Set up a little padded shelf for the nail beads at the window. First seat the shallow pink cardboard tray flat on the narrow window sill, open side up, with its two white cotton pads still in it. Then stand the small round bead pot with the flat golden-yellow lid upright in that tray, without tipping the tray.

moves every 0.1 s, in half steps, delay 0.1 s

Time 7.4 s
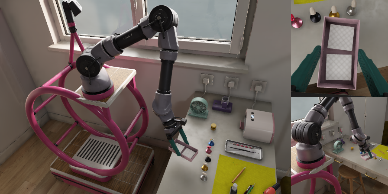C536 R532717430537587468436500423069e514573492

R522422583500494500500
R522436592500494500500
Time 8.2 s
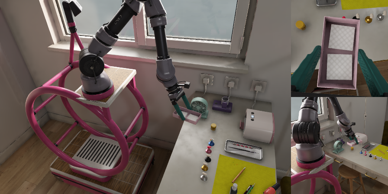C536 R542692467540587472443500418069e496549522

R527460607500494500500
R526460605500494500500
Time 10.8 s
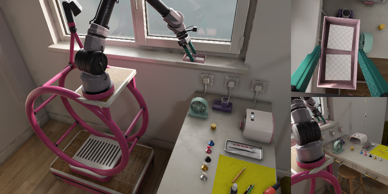C536 R566659556545587480460500408069e464541559

hold
R503500514
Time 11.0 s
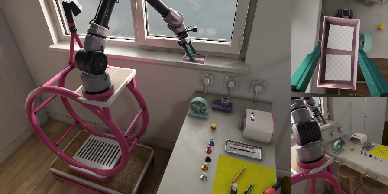C536 R566659555545587480460500408069e464541559

R510504529
R519508551
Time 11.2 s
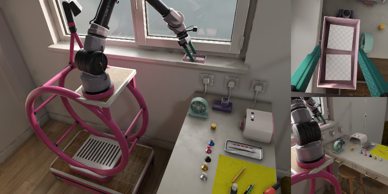C536 R567659557545587480460500408069e464541559

R527510567500498500500e515534539
R533512582
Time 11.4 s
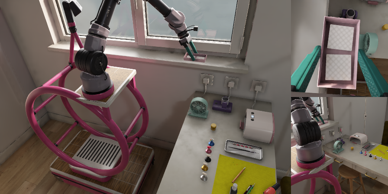C536 R569661563545587480460500408069e466543562

R537516587
R533524578
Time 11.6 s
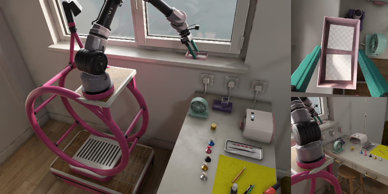C536 R573662571545587480460500408069e467547567

R524534560500498500500
R513542534
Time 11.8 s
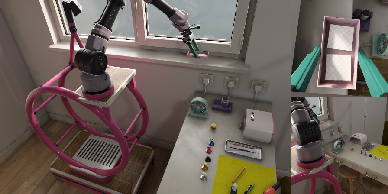C536 R577665579545587480460499408069e470552571

R504544512
R498536501
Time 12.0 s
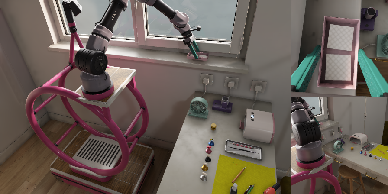C536 R578670582545587480461499408069e473557573

R497524499500500500511
R499510498
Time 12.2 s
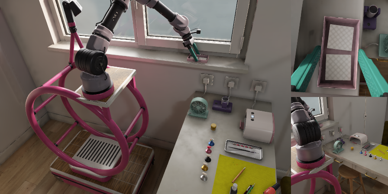C536 R578674582545587481461499408069e474559575

hold
hold
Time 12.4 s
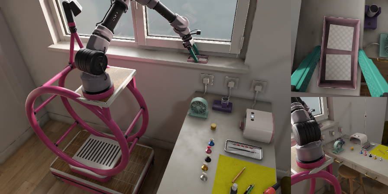C536 R578675582545587480461499408069e475560575

R497498499
hold
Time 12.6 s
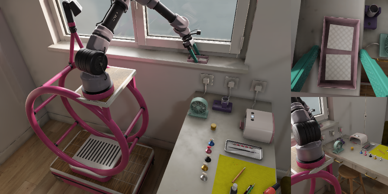C536 R578675582545587480461499408080e475560575

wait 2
R497484499
R497468499
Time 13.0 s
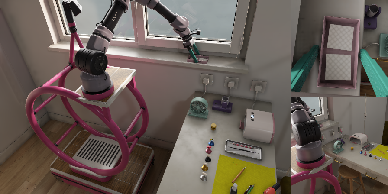C536 R578675582545587480461499408080e475560575

R496446497e481476489
R497432490
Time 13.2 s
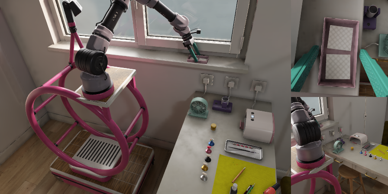C536 R578672582545587480461499408080e474558574

R490436462499498498500
R484452429499496498500
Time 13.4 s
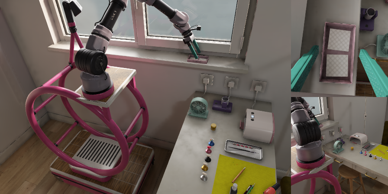C536 R578666581545587481461499408080e472555573

R478474408
R477490397500496500500
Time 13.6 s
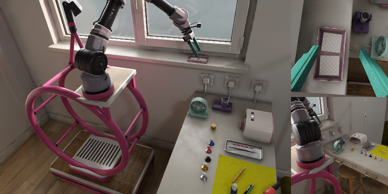C536 R576661575546587481462499407080e470550568

R475498394499494498500
R477500393499494498500
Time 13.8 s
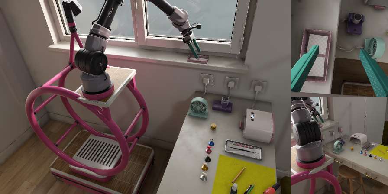C536 R574660564546587481464499407080e469545562

R480506394500494500500e505474448
R488514392500494500497
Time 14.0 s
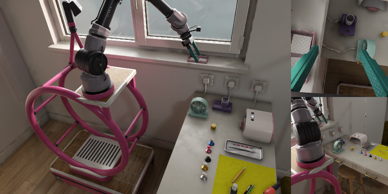C536 R572660553547586482466499406080e468541556

R493522394499494498500
R499528397501494497500
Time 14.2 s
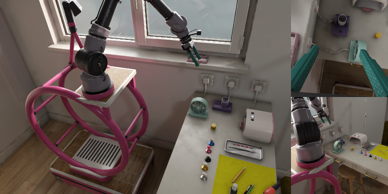C536 R571661542547587483468499405080e470539551

R506536401501494497500
R513542402500494500500
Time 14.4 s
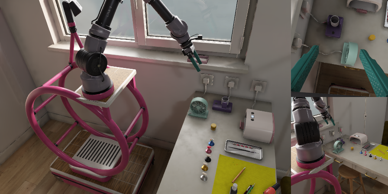C536 R571664532548586484470500405080e473539545

R518548408500494500497
R524554410499494498500
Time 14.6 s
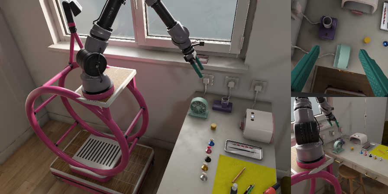C536 R572669522549586485472500404077e478539539

R525556413501492497497
R526556415501492497500
